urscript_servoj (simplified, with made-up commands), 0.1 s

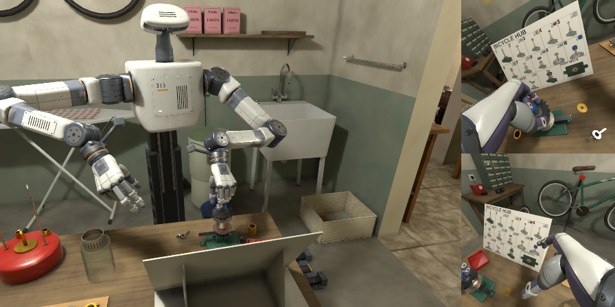R joints 93 77 -104 122 -120 35 -98, 524 -236 1048, 9 56 -82, 99 -17 0, 96, tips 15 -11 124, 24 102 126, 6 105 125, -10 40 66, -21 39 59. L joints 47 31 -73 118 18 -81 83, 487 17 922, 5 -22 -97, -100 0 -5, 17, tips 15 -24 124, 15 -69 125, 7 -44 74, -10 -40 66, -21 -39 60. Torso joints 759. Base. Camera 1230 -329 1470, -81 44 -40, 47 88 1
right: servoj([1.6181, 1.3397, -1.8227, 2.1300, -2.0980, 0.6034, -1.7156])
right: rq_move(0)
right: set_thumb([0.015, -0.011, 0.124])
right: set_index([0.024, 0.102, 0.126])
right: set_middle([0.006, 0.105, 0.125])
right: set_ring([-0.010, 0.040, 0.066])
right: set_little([-0.021, 0.039, 0.059])
left: servoj([0.8281, 0.5382, -1.2768, 2.0673, 0.3128, -1.4078, 1.4471])
left: rq_move(209)
left: set_thumb([0.015, -0.024, 0.124])
left: set_index([0.015, -0.069, 0.125])
left: set_middle([0.007, -0.044, 0.074])
left: set_ring([-0.010, -0.040, 0.066])
left: set_little([-0.021, -0.039, 0.060])
set_torso([0.759])
set_base([0.000, 0.000, 0.0000])

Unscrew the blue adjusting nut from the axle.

right: servoj([1.6178, 1.3390, -1.8230, 2.1287, -2.0974, 0.6026, -1.7163])
right: set_index([0.024, 0.103, 0.125])
right: set_ring([-0.010, 0.041, 0.066])
left: servoj([0.8517, 0.5486, -1.2828, 2.0673, 0.3463, -1.4351, 1.4048])
left: set_thumb([0.015, -0.025, 0.124])
left: set_ring([-0.010, -0.040, 0.065])
set_base([0.000, 0.000, -0.0005])
